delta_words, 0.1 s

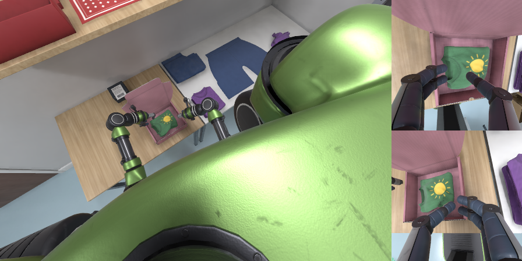R -84 758 363, -44 83 34, 81 21 55, 3, tips 0 -11 146, 12 9 146, -12 9 146. L -295 771 323, 9 96 27, 85 -21 47, 34, tips 0 26 145, 12 -26 146, -12 -25 146. Base. Camera 1709, 0 95 31, 100 0 0

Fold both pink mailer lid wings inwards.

R right 0 open 1t500501500i500500500m500500500 L left 3 up 4 near 2 tipright 1 close 1t500500500i500499501m500500500 B500500500
